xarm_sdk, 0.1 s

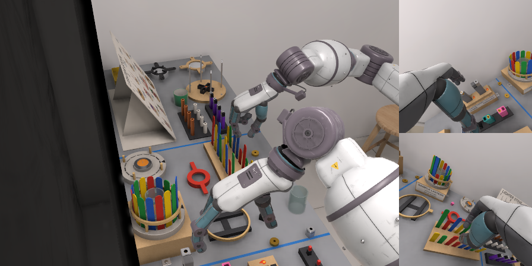R 649 -535 165, 8 -1 -100, 98 -21 8, 7, tips 22 39 154, 24 77 155, 9 54 93. L 858 -54 331, 0 0 -100, -100 0 0, 119, tips 22 14 152, 30 -130 154, 6 -130 154. Base. Camera 1068 451 975, -21 -77 -61, -96 27 -1
right.set_servo_cartesian([649.3, -535.0, 165.1, 175.2, -0.2, 78.1])
right.set_gripper_position(47)
right.move_thumb(21.6, 38.7, 153.5)
right.move_index(23.6, 77.3, 154.5)
right.move_middle(8.7, 54.1, 93.2)
left.set_servo_cartesian([857.8, -54.0, 331.0, 180.0, 0.0, -89.9])
left.set_gripper_position(850)
left.move_thumb(21.5, 13.6, 151.9)
left.move_index(29.9, -129.6, 153.6)
left.move_middle(5.8, -130.1, 154.5)
base.move(0.0, 0.0, 0.0)

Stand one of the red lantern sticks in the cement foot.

right.set_servo_cartesian([648.2, -534.1, 155.1, 175.4, -0.1, 77.9])
right.move_thumb(21.6, 38.5, 153.8)
right.move_index(23.9, 77.4, 154.4)
right.move_middle(7.9, 54.5, 92.7)
left.set_servo_cartesian([858.1, -53.6, 330.5, 180.0, 0.0, -89.9])
base.move(0.0, 0.2, 0.0)
